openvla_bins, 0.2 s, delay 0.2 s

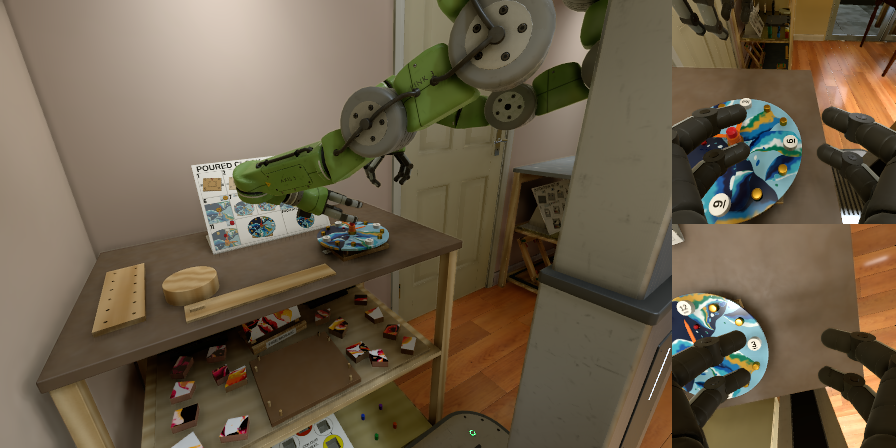R 159 -128 931, 3 92 40, 96 -14 23, 59, tips 18 -38 138, 18 38 138, -18 38 138, -18 -38 138. L 35 -40 770, 82 19 53, 47 28 -84, 60, tips 18 38 138, 18 -38 139, -18 -38 139, -18 38 139. Base. Camera 1211, -5 -94 -34

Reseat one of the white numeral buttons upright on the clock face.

done
